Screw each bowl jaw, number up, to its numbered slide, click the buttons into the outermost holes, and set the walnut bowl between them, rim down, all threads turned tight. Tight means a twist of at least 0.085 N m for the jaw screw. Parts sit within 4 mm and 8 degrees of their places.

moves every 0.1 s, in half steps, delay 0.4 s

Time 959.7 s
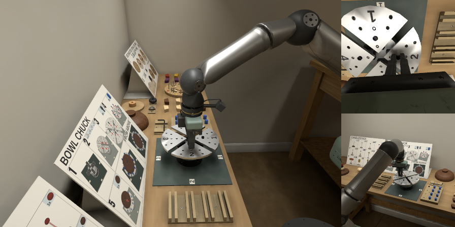C530 R514617394500600500507500400009e595527419

R500500500500546500500
R500500500500592500500
R500500500500608500500
R500500500502608500500
R500500500502608500500
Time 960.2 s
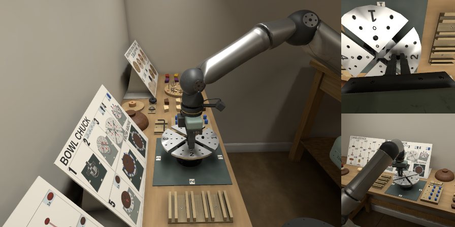C530 R514617394500600500503500400009e595527420

R500500500500608500500
R500500500500610500500
R500500500500608498500
R500500500500608498500
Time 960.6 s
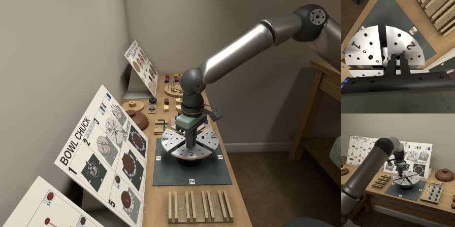C530 R514617394499600500429500429009e595524414

R500500500500610500500
R500500500500608500500
R500500500500608500500
R500500500500608500500
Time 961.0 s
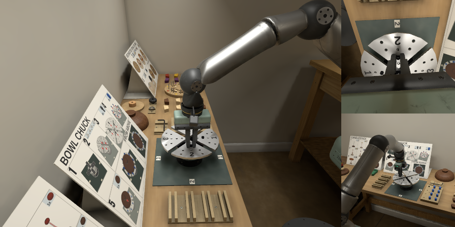C530 R514617394500600500400500506009e595521407

R500502500500608500500
R500502500500608498500
R500502500500608498500
R500502500500608500500
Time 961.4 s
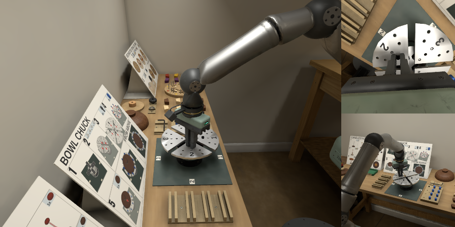C530 R514617394500600500438500578009e595519400

R500502500502608500500
R500502500500608500500
R500502500500608500500
R500502500500608500500
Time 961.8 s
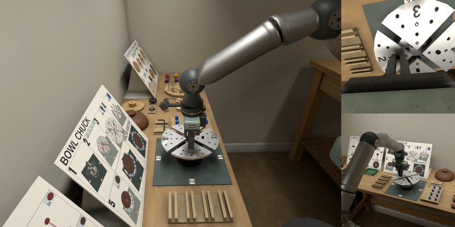C530 R514617394500600500516500599009e595518393

R500502500500608500500e498502475
R500502500500608500500
R500502500500610500500
R500502500500610500500
